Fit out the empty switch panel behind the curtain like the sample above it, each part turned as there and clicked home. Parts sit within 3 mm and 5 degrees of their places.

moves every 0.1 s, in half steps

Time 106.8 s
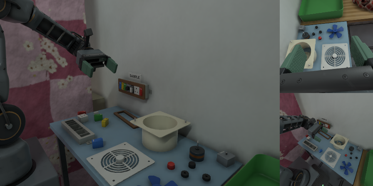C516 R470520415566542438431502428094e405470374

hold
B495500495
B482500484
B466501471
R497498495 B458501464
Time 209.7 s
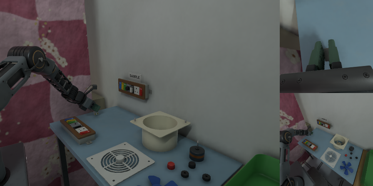C516 R438592514561564547561500420013e398511424

R495440463
R490442436500498500500
R488454415
R486472402500498500500
R487484400500498500500
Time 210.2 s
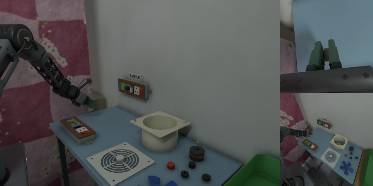C516 R435580495560564548562501422013e396493411

R485494397
R486498395499498502500
R486500395
R485502397498498499500
R486506404
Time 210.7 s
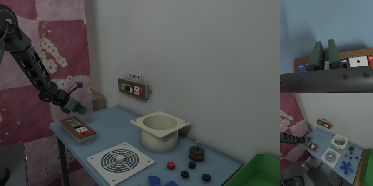C516 R431580468559564549564500423013e394481395

R487510412500498500500
R492514439
R496516465
R498516487
R499512496
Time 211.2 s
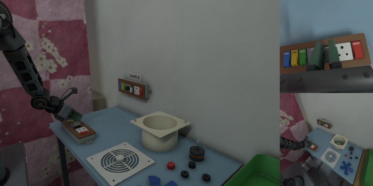C516 R429583457558564549564501423013e393478390

R500506500
hold
hold
hold
R499508502
R497516503499498498500
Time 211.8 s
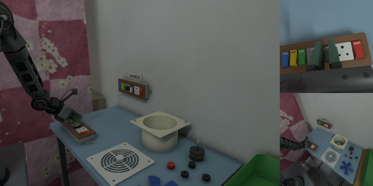C516 R429585457558564549564500423013e394479391

R498520501
R500516500500500500500
R500512500
hold
hold
hold
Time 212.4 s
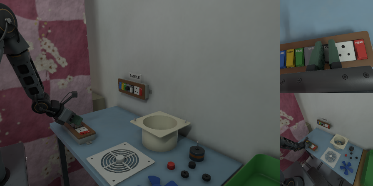C516 R429588457559564549564500424013e394481395

R500508500
R500514500
R498518499
R498522499
R500522500
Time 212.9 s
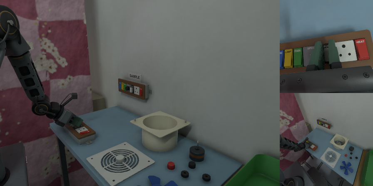C516 R429589457559563550564500423013e394482397

R500524500
R500526500
hold
hold
R500516500
R500506500
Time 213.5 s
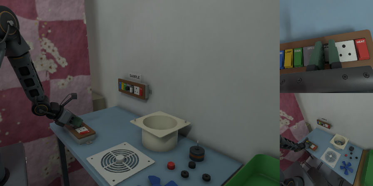C516 R429590457560563550564500423013e394482397

R500500500
R500498500
hold
hold
R498498499500500500510
R498498499500500500508
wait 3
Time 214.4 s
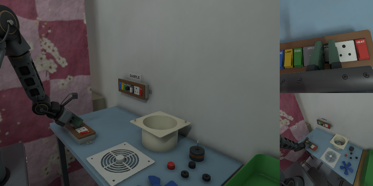C516 R429589457559564549564500424013e394482396

hold
hold
hold
hold
hold
R501492498
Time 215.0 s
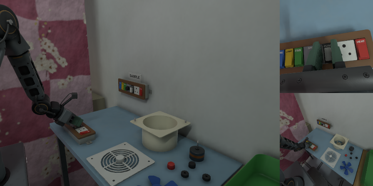C516 R429589457559564549565500424021e394481396

R500476500
R507452496504500501521
R521428492508500500500
R544420480510502501500
R566426468508506502500
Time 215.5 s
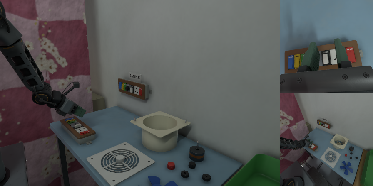C516 R435574454559562552564504423039e394475383

R584444459501508504500
R594460451496508505500
R601472449494508505500
R602482447492508506500
R601490449492506506500
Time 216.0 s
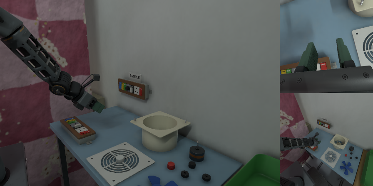C516 R460565441559567546558504419042e397472370

R602494447492506506500
R602498447492504506500
R602500447492502506500
R602502447494500506500
R604502448496498505500
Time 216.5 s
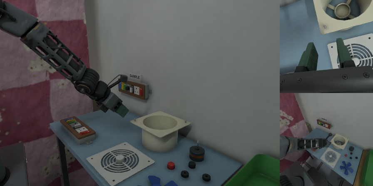C516 R486565427555573541557502418042e406473369

R604502448497496503500
R601500449498494501500
R601502449498492499500
R601504451500488500500
R603506452501486498500
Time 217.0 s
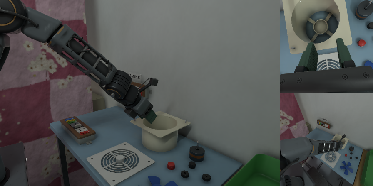C516 R513565414551574544564502423042e422478369

R603508450501486498500
R601516451499484496500
R598524453502482494500
R596534454502482494500
R593544455502482494500
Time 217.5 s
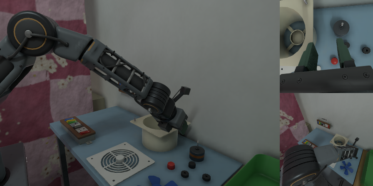C516 R539571401546572552575500434042e442491365

R581560462502482494500
R561576471501484498500
R537574482500488500500
R517558493499492502500
R504534499
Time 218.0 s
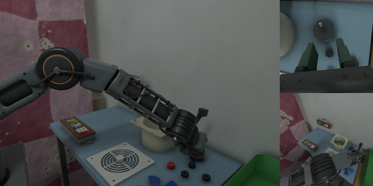C516 R550588396540572557582499443042e457510361

R502514501
hold
R500500500
hold
R498504499
R498514499
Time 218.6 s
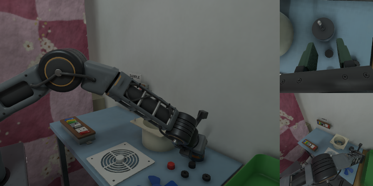C516 R550589396540572557582499443042e457511361

R496530499501500502500
R496544499
R498546499500500500492
R500536500
R500520500500500500500
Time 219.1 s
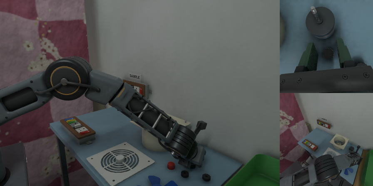C516 R550599396540572557582500443042e460516361

R500508500
hold
R500500500500500500466
hold
hold
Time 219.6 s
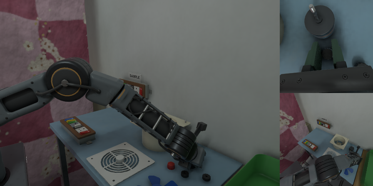C516 R550599395539572557582500443023e460517361

hold
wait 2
R500484500
R498464501501502498500
R490436505501506496500
R480416511501508496500
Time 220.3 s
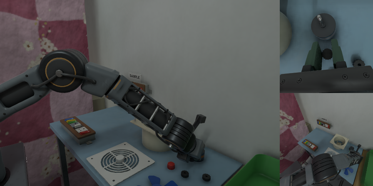C516 R549590396542571556580499441023e458512362

R462408522501512498500
R444412531500514500500
R427426540499514502500
R418438544501514504500
R410452548501514504500
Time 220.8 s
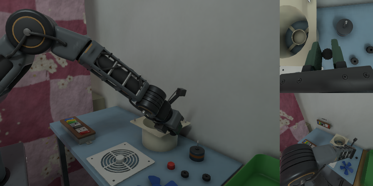C516 R532570405549571551572500431023e440490365

R407462551501514504500
R402472554503514505500
R402478554501512504500
R400484553501510504500
R402488554501508504500
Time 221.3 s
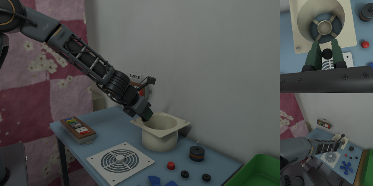C516 R506564419552572546564504423023e421478369

R400492553501508502500
R400494553501506502500
R400498555501504502500
R405500552
R424500542502502501500
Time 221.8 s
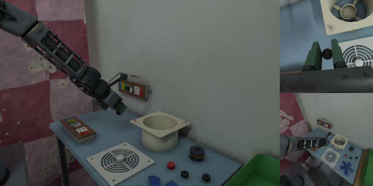C516 R481563433553572545561505421023e406473369

R444498531502500501500
R457500524
R458502523
R449500528502498499500
R427500540
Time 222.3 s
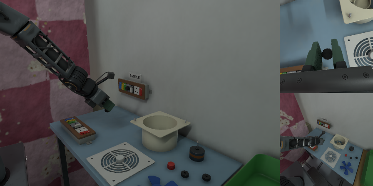C516 R468563440553571546561506421023e401472369

R409502552505498497500
R400506555505496497500
R399510557
R401516556502494499500
R402526554501494498500
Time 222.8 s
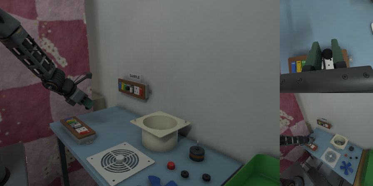C516 R442566455553568550563507423023e395472373

R405536550499494498500
R415550547496496499500
R432566538492498500500
R453572523490500499500
R476560511490500499500
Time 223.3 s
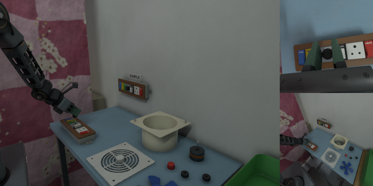C516 R424581465553571547565502424023e392478389

R491540503492500500500
R498522499
R501510498
R501504498
hold
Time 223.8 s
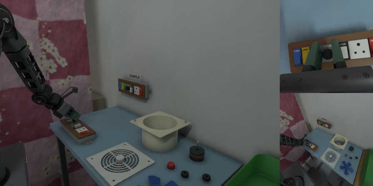C516 R423585465553572545565500424023e392480394

hold
hold
R502506501
R502512501502502501500
R500516500
R500514500
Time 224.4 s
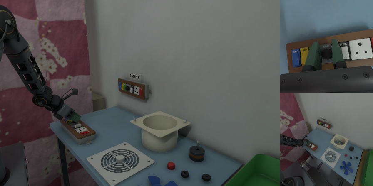C516 R423588465553572545564500423023e392481396

R500508500
hold
hold
hold
R500508500
R500516500
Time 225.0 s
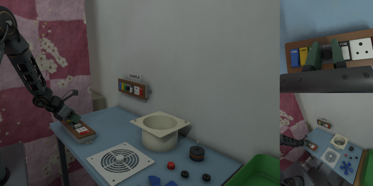C516 R423589465553572545564500423023e392482397

R500522500
R500526500
hold
R499524502
hold
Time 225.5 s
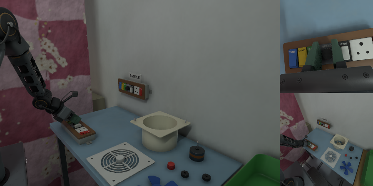C516 R423590465554571545564500423023e392483399

hold
R499514502
R499504502
R499500502
R499496502
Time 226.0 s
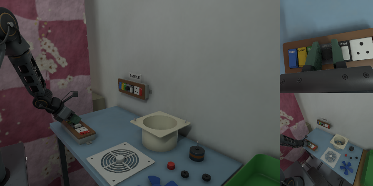C516 R424590465554571545564500423023e392483398

R499494502
hold
hold
R499494502500500500510
R499494502500500500509
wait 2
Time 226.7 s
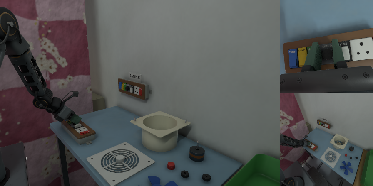C516 R424590465553572545564500423029e392482398

hold
hold
R500498500
R500488500
R500472500
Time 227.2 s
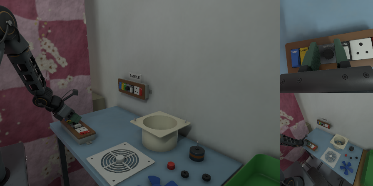C516 R423588465553572545564500423032e392482397

R500448500
R498428499500498500540
R497414497500500500540
R494412494500500500540
R486428490500500500540
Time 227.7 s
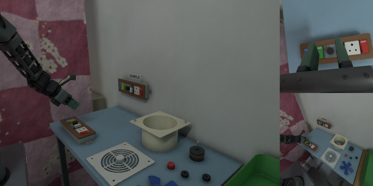C516 R422568464553572545564501423041e391475382

R482450484500500500540
R481480482498500499540
R482498484500500500540
R488504490500500500500
hold
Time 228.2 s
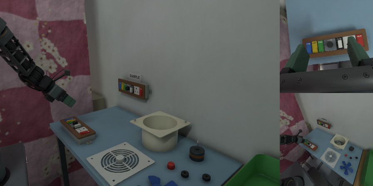C516 R418564460553572545564500424086e389472375

hold
hold
hold
hold
hold
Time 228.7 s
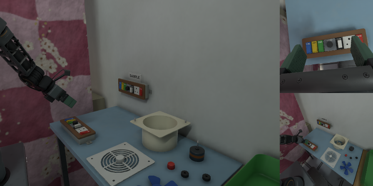C516 R418564460553572545564500423094e389472375

hold
hold
hold
hold
hold
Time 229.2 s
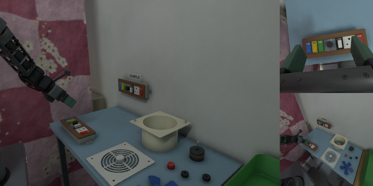C516 R418564460553572545564500423094e389472375

done
